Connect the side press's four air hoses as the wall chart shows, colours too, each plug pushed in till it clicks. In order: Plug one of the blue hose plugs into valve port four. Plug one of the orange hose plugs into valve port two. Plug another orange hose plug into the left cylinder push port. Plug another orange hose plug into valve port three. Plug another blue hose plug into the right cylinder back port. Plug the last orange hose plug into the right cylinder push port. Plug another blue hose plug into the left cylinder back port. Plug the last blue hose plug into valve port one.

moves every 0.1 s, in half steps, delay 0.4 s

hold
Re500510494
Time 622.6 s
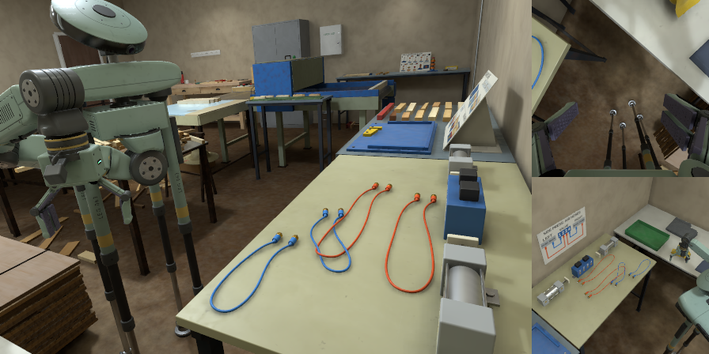C519 R411565391499600499401499484120e340532440

Re500524485
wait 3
B501501502
B507504512
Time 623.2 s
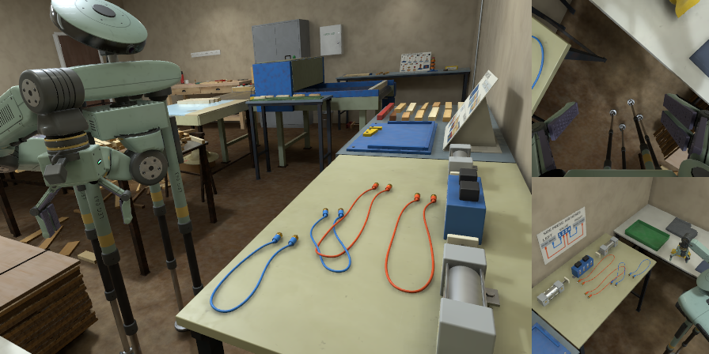C519 R411565391499600499401499484120e340534438

B517509527
B527515542
B534520555
B539524564
B542526567
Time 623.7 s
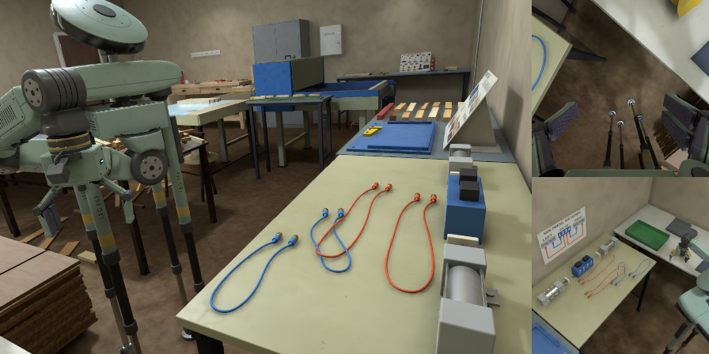C519 R414565392500600499401499483120e343535437

B543526569
B539524565
B534521557
B528517547
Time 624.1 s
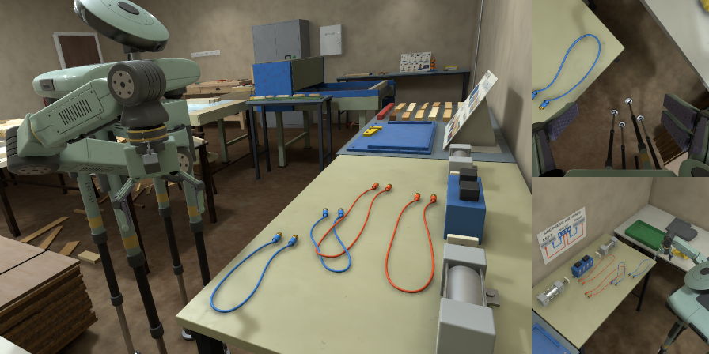C519 R451565396500600499405499468120e373535430

B520512533
B511506518
hold
hold
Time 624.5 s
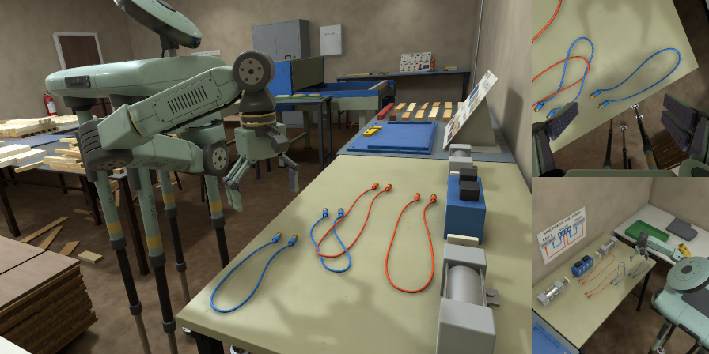C519 R497565410499600499413499451120e414534428

hold
hold
hold
hold
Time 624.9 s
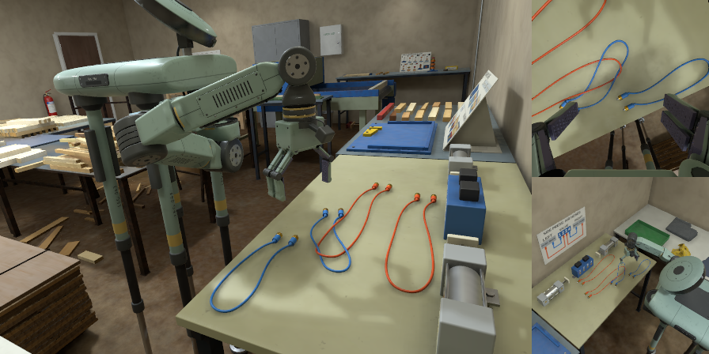C519 R511565416499600499416499445120e427534429

R507504514500482500460e502496501
R515510529500464500460e503486505
R520514540502446501460e508494500
R520514542502434501460
R520514542502428499460e515510491
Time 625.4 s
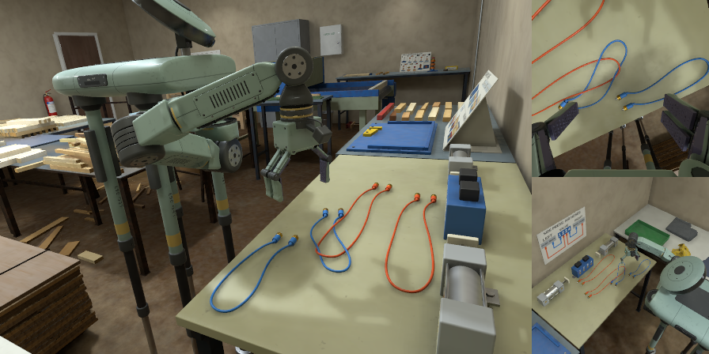C519 R511565416500600499416499445120e427535429

R519514540502430499460e511498497
R517512538502430501460e515506491
R518512536500430500460e520516487
R518514534501430498460e514502495
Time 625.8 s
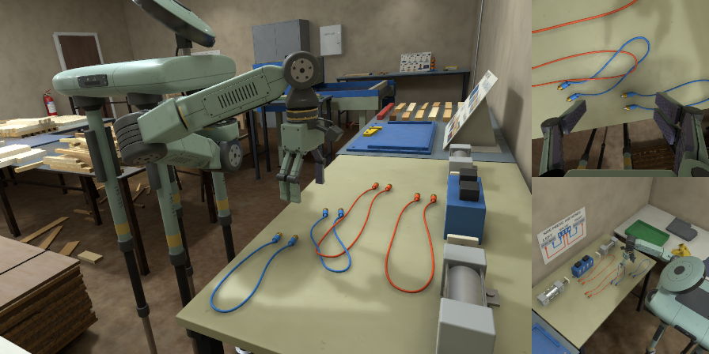C519 R514567423500600500442499419098e429534428

R518514536502430499466e514504495
R516516535502430499500e517514490
R517518531502428499500e514504495
R515520529502430499500e514504495
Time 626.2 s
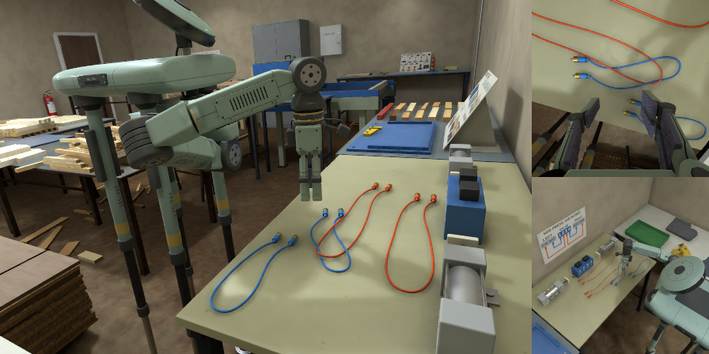C519 R518570432500600500491500400062e432536427

R515522531501430498500e517516490
R515526531501430498500e514508493
R515530531501428498500e517512492
R514536533503428497500e520530487
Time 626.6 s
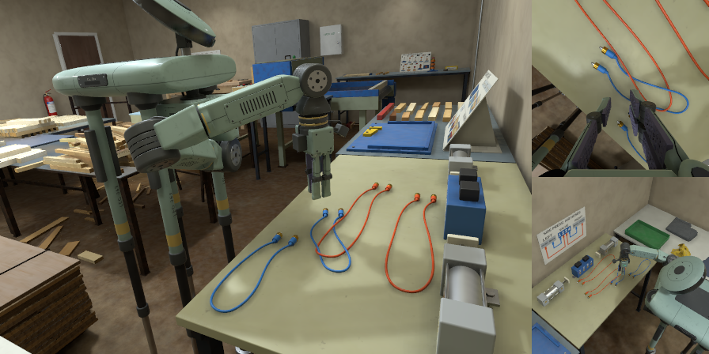C519 R522574439500600502542501409027e435537426

R515540531503432497500e523540483
R514536524501450498500e517516492
R509530521501468498500e506492502
R505518512500484500500e497486503
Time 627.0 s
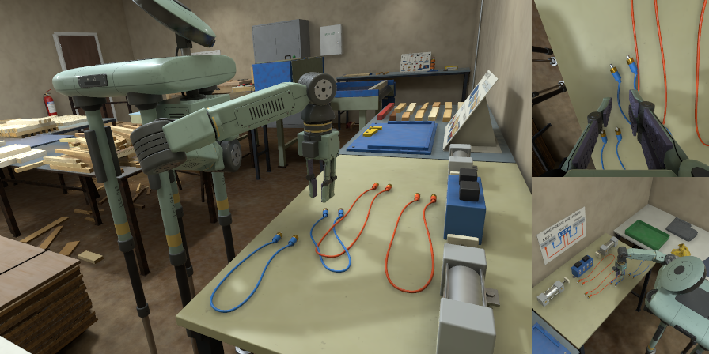C519 R525579445500600502582501443028e439539424

R501506502e499494502
hold
hold
hold
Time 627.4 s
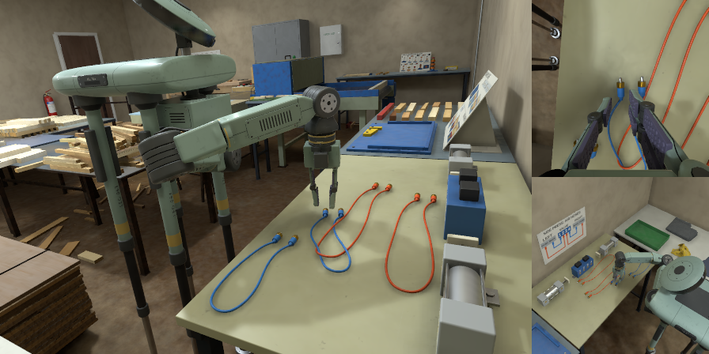C519 R528587451501600504598500478028e442542422

hold
R502518501
R502534499
R502536499
R500526500
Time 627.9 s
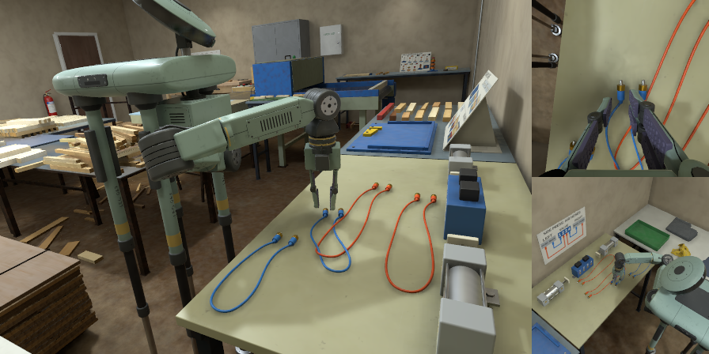C519 R528588451500600504598500480028e442542423

R500514500
hold
hold
hold
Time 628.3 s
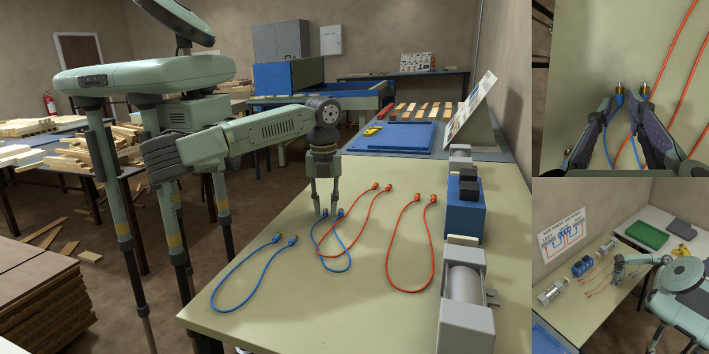C519 R528593451500600504598500480028e443544422

R500500500501500498473
hold
hold
hold
hold
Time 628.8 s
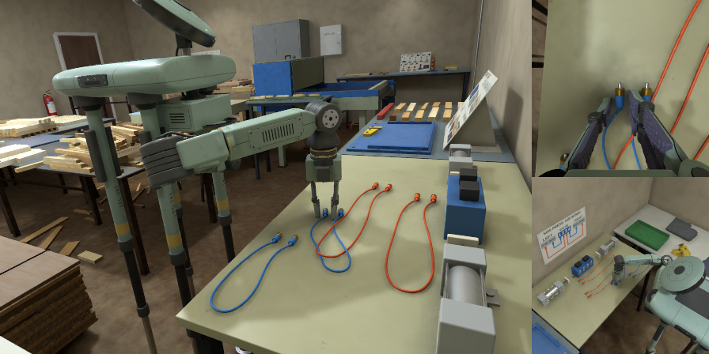C519 R528595451500600504598500480028e442545422

hold
hold
hold
hold
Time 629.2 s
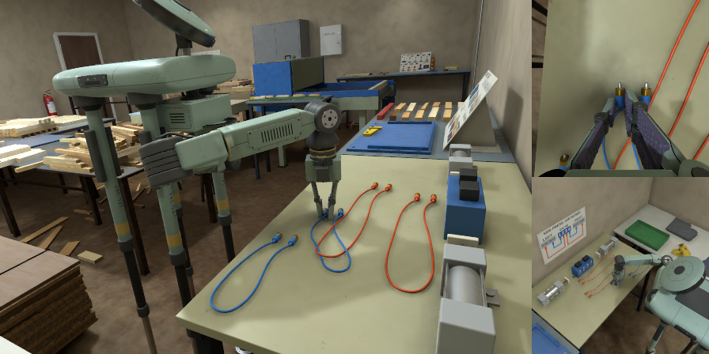C519 R528595451501600504598500480013e442545422

hold
R510478494499510502500
R522456487499522502500
R538446481499542502500
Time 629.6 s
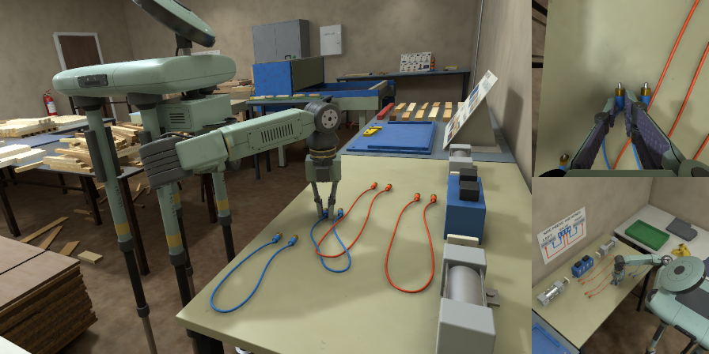C519 R528595451501600504598500480013e442545422

R546454475498558499500
R553464472498566499500
R555476471498568499500
R555488471498570499500e547484504
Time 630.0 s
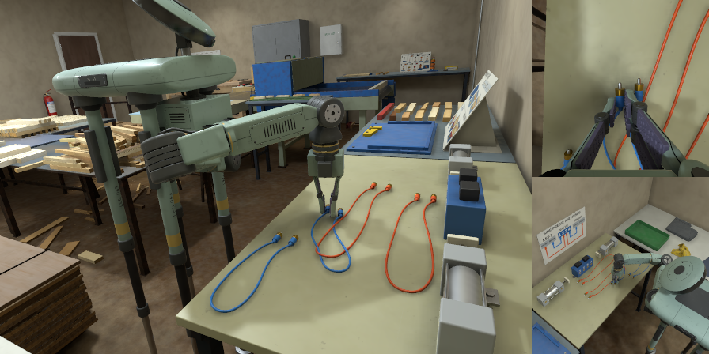C519 R530590450501600504596500473013e444542422

R553496470498570499500e546504498
R553498472500570500500
R553498472498570499500
R551498472498568499500e546510499
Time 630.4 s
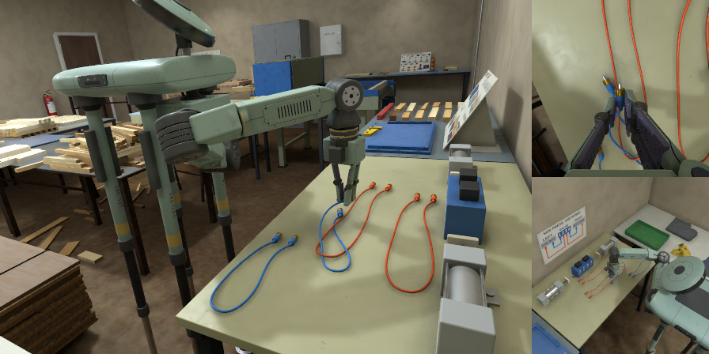C519 R541583444501600502574501433013e453533425

R553500470499568498500e548518498
R555506471499568498500
R559506470498570499500
R564510467499568498500
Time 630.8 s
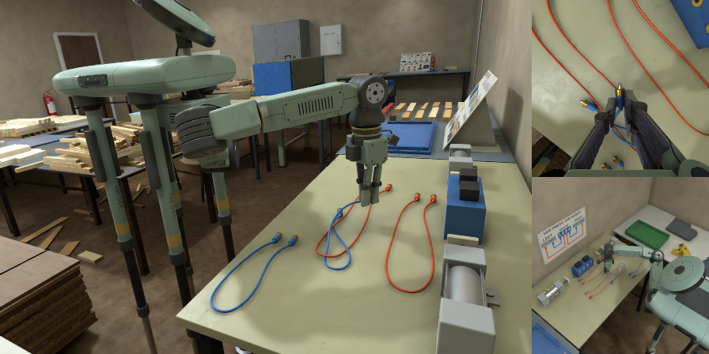C519 R552582438501600501531501405013e463531425

R567514466499562498500
R558516469499542498500
R546516475499520498500
R524512486499506498500
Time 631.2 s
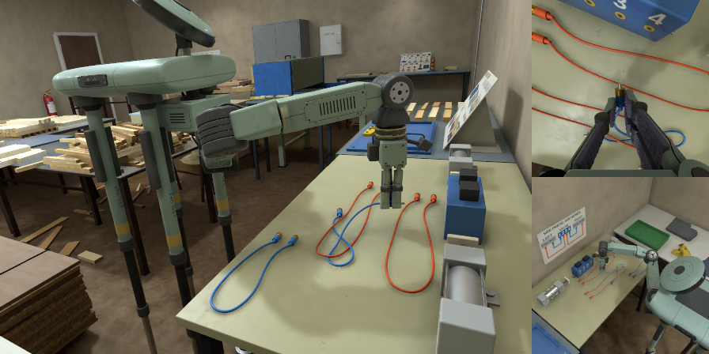C519 R564582432502600500481500402013e474533426

hold
hold
hold
hold
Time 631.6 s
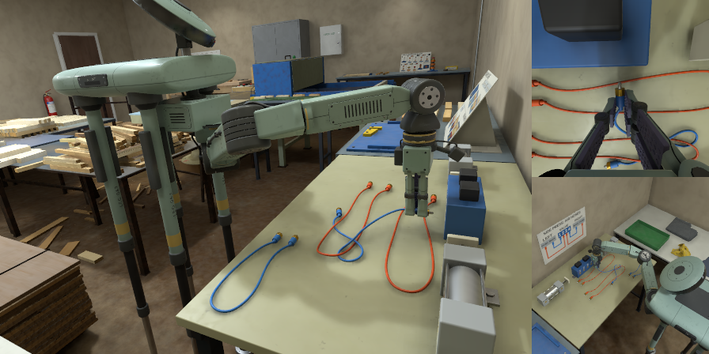C519 R577585425502600499451500413013e485534429

hold
hold
R504500499
R507500496
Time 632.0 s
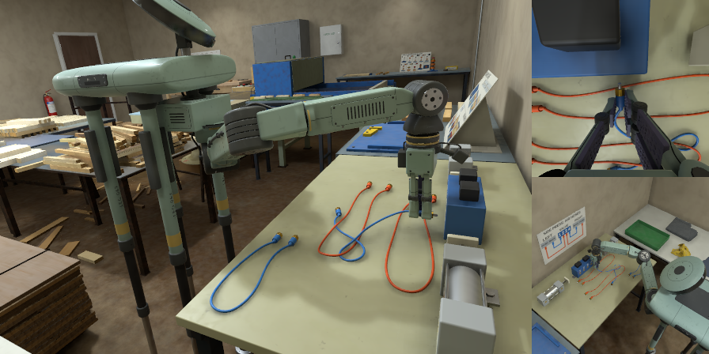C519 R577586425503600498450500413013e486535429

R510500494
R510500494500502500500
R510500494
R512500495
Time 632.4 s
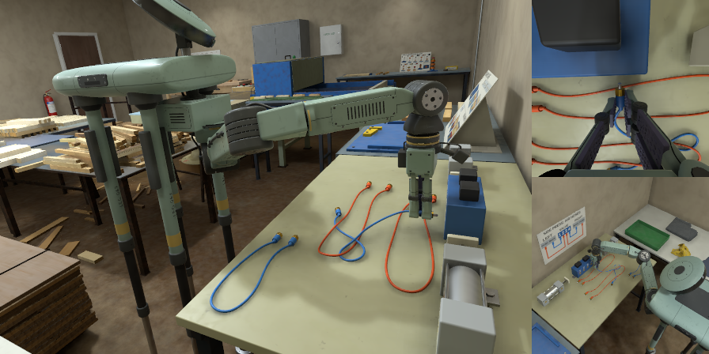C519 R578586425503600498450500413013e486535429

R512500495
R510500494
R512500495
R514500493
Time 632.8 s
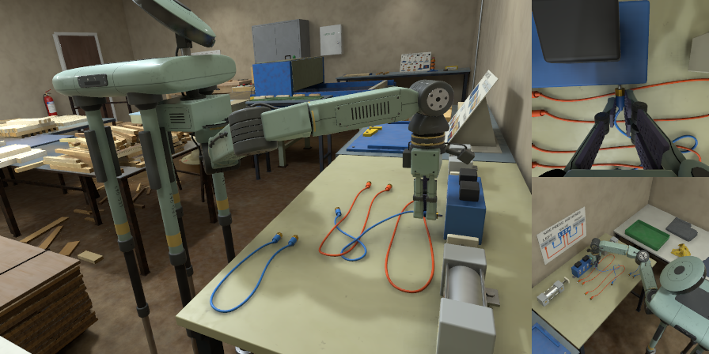C519 R580586424503600498449500414013e488535430

R517500492
R517500490
R520500489
R514500493499500498500
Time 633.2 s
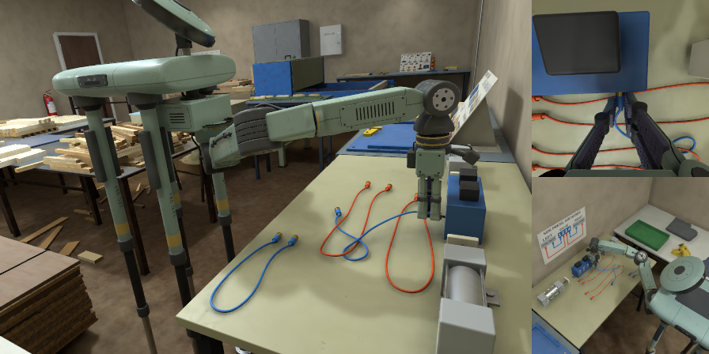C519 R581586423502600499449500414013e491536431

R509500496
R504500499
R500500500
R498498501
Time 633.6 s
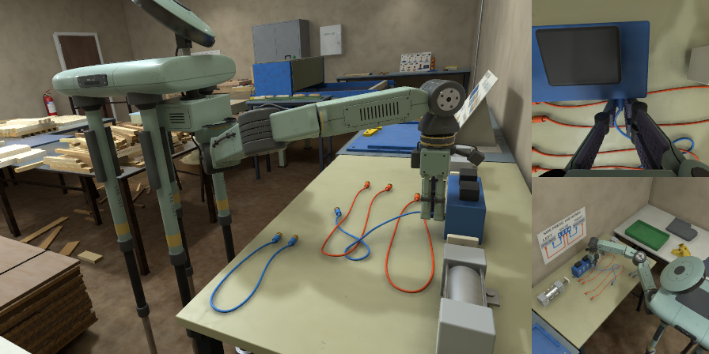C519 R583586422501600499450500414013e493536432

hold
hold
hold
hold
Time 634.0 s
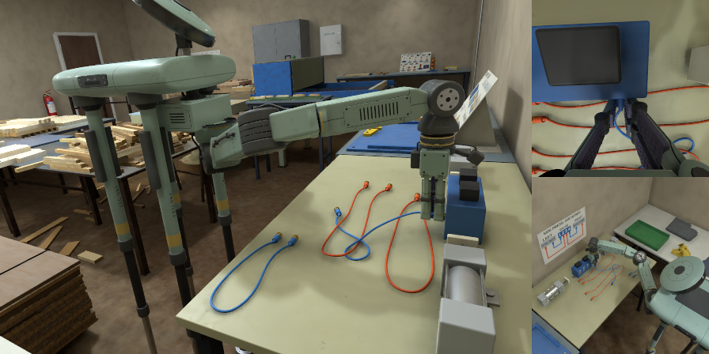C519 R583586422502600499449500414013e492536431

R498498501
hold
hold
hold
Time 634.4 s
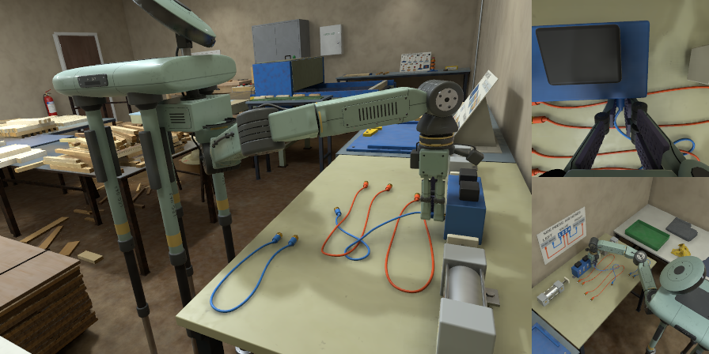C519 R583586422503600498449500414013e492536431

hold
hold
hold
hold
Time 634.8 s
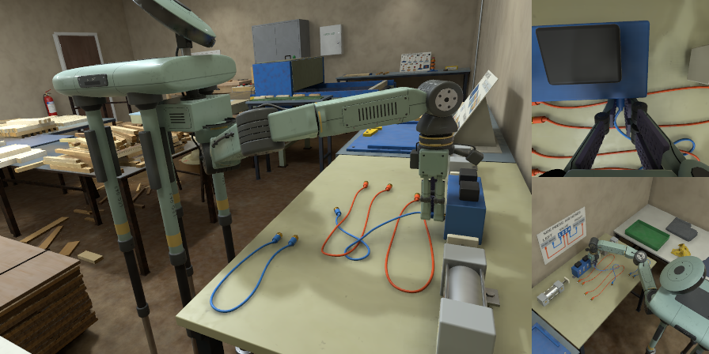C519 R583586422503600498449500414013e492536431

hold
hold
hold
hold
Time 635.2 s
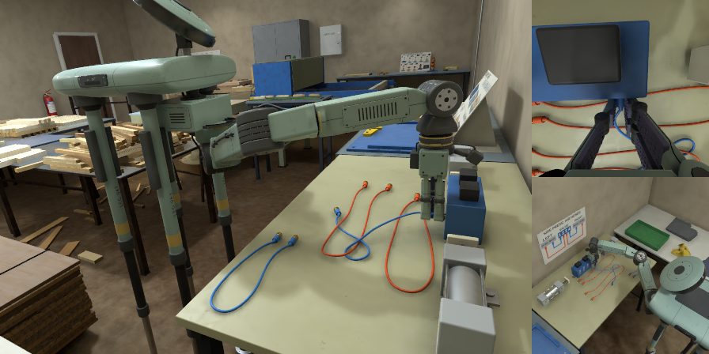C519 R583586422503600498449500414013e492536431

hold
hold
hold
hold
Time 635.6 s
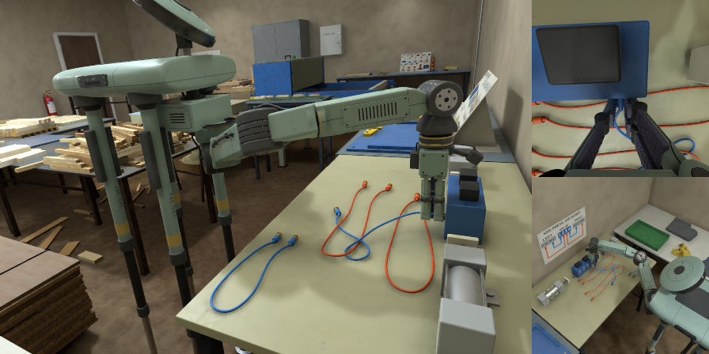C519 R583586422503600498449500414013e492536431

hold
hold
hold
hold
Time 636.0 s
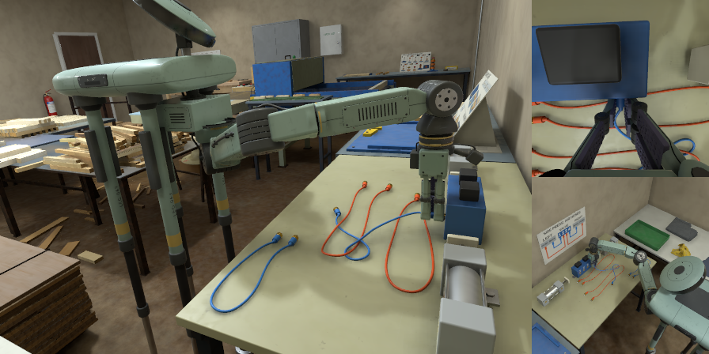C519 R583586422503600498449500414013e492536431

hold
hold
hold
hold
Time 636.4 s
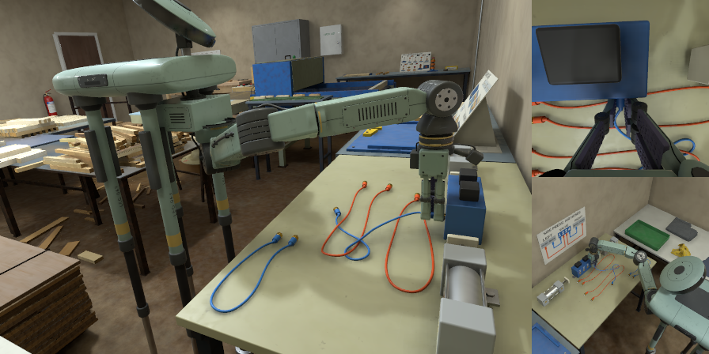C519 R583586422503600498449500414013e492536431

hold
hold
hold
hold
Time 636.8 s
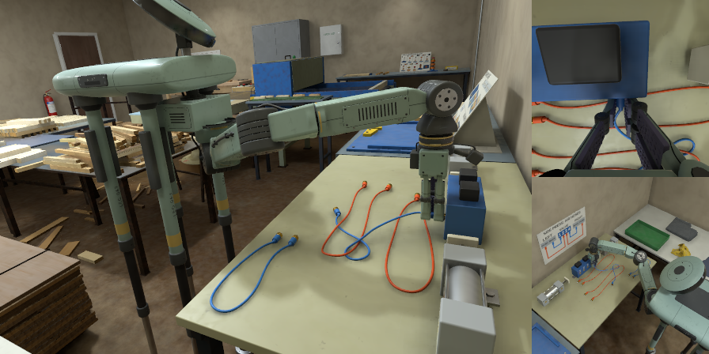C519 R583586422503600498449500414013e492536431

hold
hold
hold
hold
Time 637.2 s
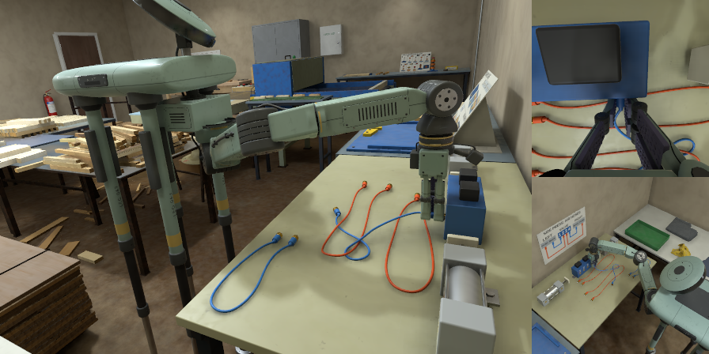C519 R583586422503600498449500414013e492536431

hold
hold
hold
hold
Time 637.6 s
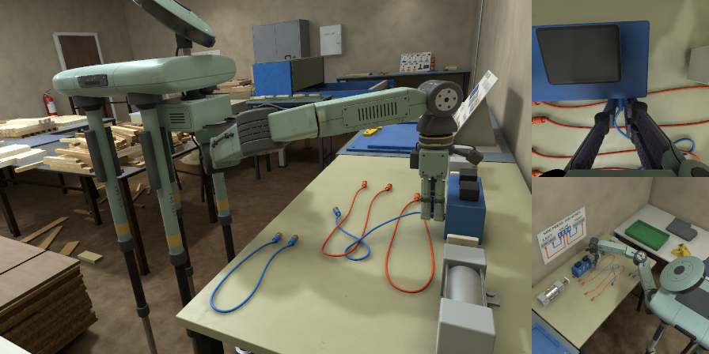C519 R583586422503600498449500414013e492536431

hold
hold
hold
hold
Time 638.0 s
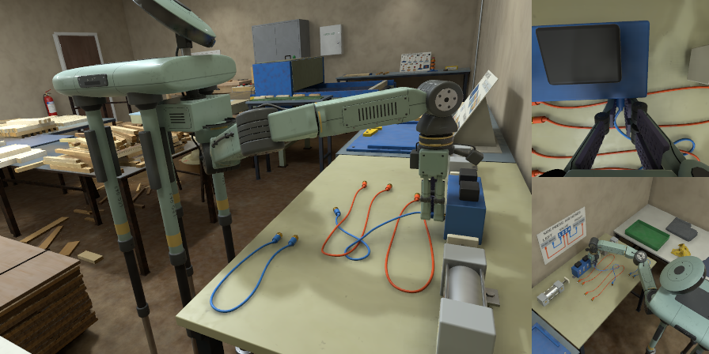C519 R583586422503600498449500414013e492536431

hold
hold
hold
hold
